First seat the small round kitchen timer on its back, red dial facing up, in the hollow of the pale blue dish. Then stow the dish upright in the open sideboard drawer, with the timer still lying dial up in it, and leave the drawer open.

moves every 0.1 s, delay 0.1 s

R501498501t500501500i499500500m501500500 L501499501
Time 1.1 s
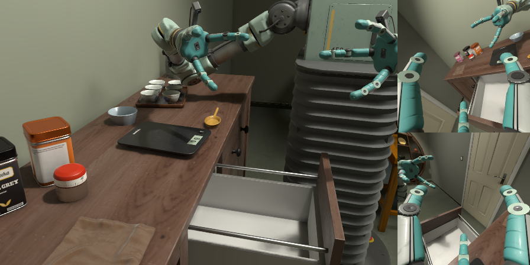C523 R511535453558507419423538449142t500418647i571541647m429541647e492569558 L579535435403507477477506597142t500582647i571459647m429459647e669593450

R501498498502500497500t500509500i492496500m508496500
R500498493505499492500t500512500i490494500m510494500
R499498485510498485500t500511500i491494500m509494500
R497497479514498479500t500508499i491495499m509495499
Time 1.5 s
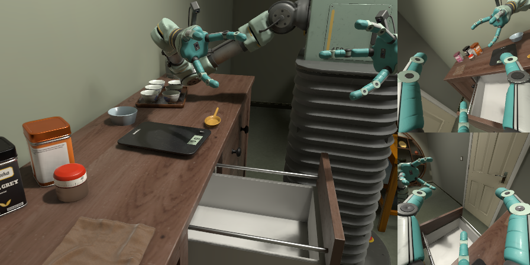C523 R511535451559507420427547450124t500430647i561535647m439535647e491568556 L579535435403507477477506597142t500582647i571459647m429459647e669593450

R496497473518498474500t500506500i491495500m509495500
R496497470520499471500t500505500i491495500m509495500
R497497467522499469500t500506500i490494500m510494500
R497496466524499469500t500507500i496498500m504498500
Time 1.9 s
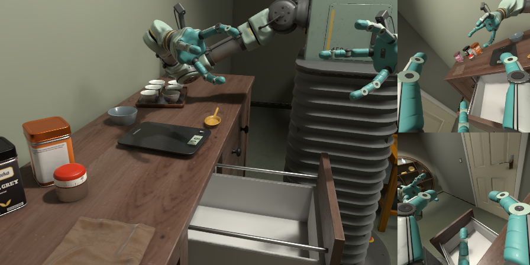C523 R510535442563505422445574461105t500436647i551530647m449530647e488565549 L579535435403507477477506597142t500582647i571459647m429459647e669593450

R498495465525500469500t500508500i496498500m504498500 L502498501
R499495464526501470500t500508500i497498500m503498500
R500495463527503471500t500504500i488493499m512493499
R501495462528503472500t500499500i499499500m501499500
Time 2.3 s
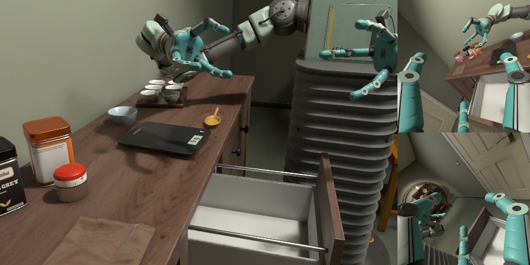C523 R509534429565506424477597488090t500446647i546526647m454526647e485561538 L579535435403507477477506597142t500582647i571459647m429459647e669593449

R502495461529505474500t500501500
R504495461531506477500t500502500
R506494461533509482500i502501500m498501500e497472460
R508493462535511488500e498466457
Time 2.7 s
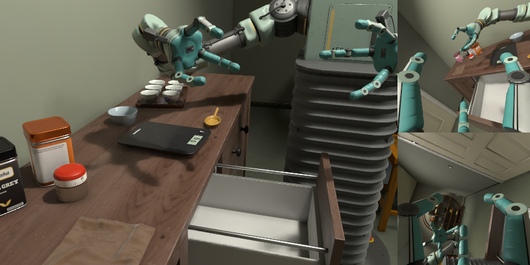C523 R510533414563516424510595529088t500448647i545526647m455526647e484553522 L579535435403507477477506597142t500582647i571459647m429459647e669593449

R510494465535513495500
R510494470535514503500
R510496477534514511500
R507497483533514518500
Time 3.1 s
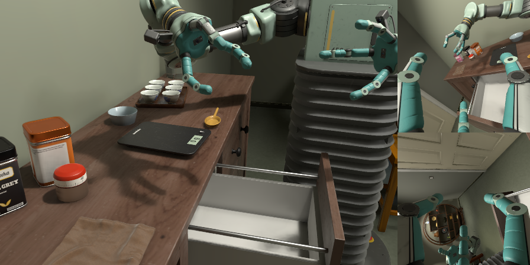C523 R512533403551548429517576563088t500448647i545526647m455526647e484538507 L579535435403507477477506597142t500582647i571459647m429459647e669593449

R505499489531514522500
R502501493529514525500
R500503496528513527500
R497505499527511528500
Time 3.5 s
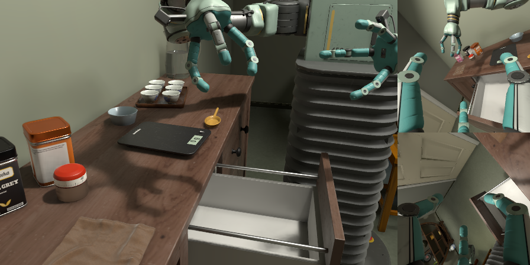C523 R512535400522581446511553584088t500448647i545526647m455526647e489518494 L579535435403507477477506597142t500582647i571459647m429459647e669593449

R492508501527510529500
R487511503526509530500
R481515504525508531500
R475518505524506532500
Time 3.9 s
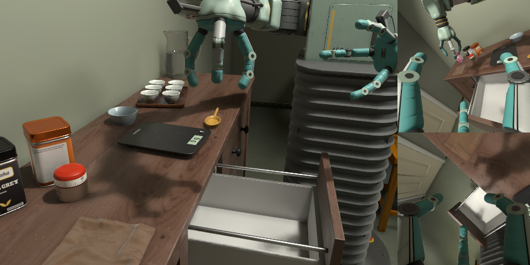C523 R508539400491595469507531595088t500448647i545526647m455526647e497505485 L579535435403507477477506597142t500582647i571459647m429459647e669593449

R465522506523502533500
R457525506523497533500
R446529506521490532500e519502481
R438533505520484530500e510509488
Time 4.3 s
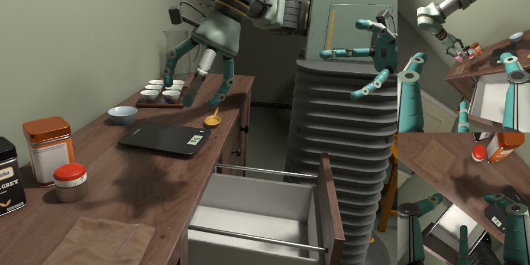C523 R494546402454588495501506600088t500448647i545526647m455526647e507498476 L580535435403507477477506597142t500582647i571459647m429459647e669593449

R431534504518478526500
R428535503516473522500
R428534501515469517500
R430533499514466513500
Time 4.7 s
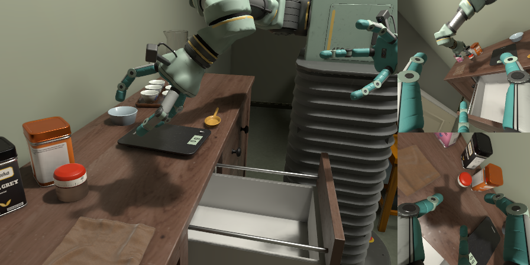C523 R467559403428569494472479594088t500448647i545526647m455526647e505505476 L580535435403507477477506597142t500582647i571459647m429459647e669593449

R437529498512468509500
R446524497510472505500
R461518497507479503500
R475512497504487501500
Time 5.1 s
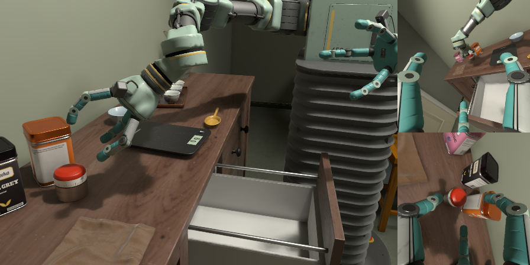C523 R448568401427565480447465577088t500448647i545526647m455526647e499512481 L579535435403507477477506597142t500582647i571459647m429459647e669593449

R487506498502494500500
hold
hold
hold
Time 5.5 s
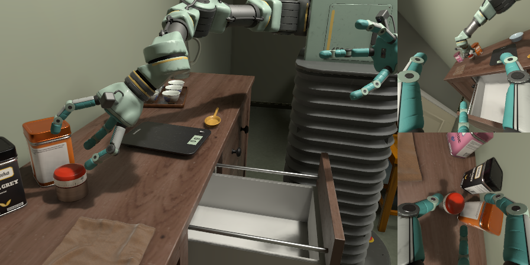C523 R443571400428566476441462572088t500448647i545526647m455526647e498516482 L579535435403507477477506597142t500582647i571459647m429459647e669593449

R502498502
hold
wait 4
R502497501
R503496501
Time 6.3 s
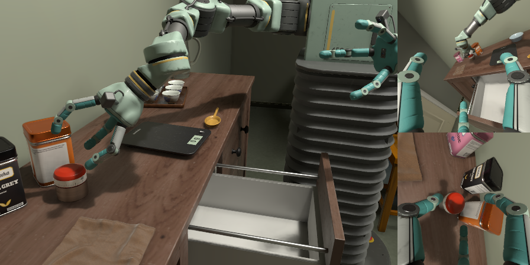C523 R443571400428566476441462572088t500448647i545526647m455526647e497516482 L579535435403507477477506597142t500582647i571459647m429459647e669593449

hold
hold
R502498502
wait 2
R498502500
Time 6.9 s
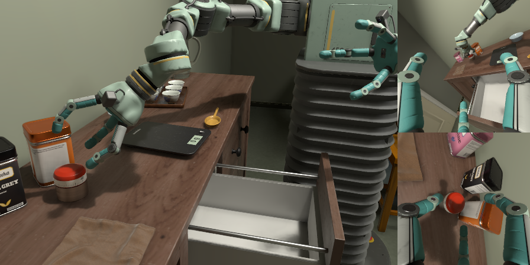C523 R443571400428566476441462572088t500448647i545526647m455526647e497516482 L579535435403507477477506597142t500582647i571459647m429459647e669593449

R494507499
R488514496
R485518495500499500500
R484520495
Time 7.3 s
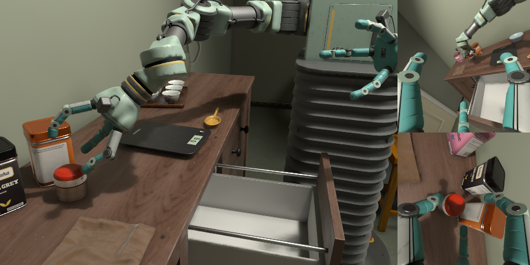C523 R440574399429566476441462572088t500448647i545526647m455526647e498518481 L579535435403507477477506597142t500582647i571459647m429459647e669593449

R485518497
R489513498
R493508499
R497503500
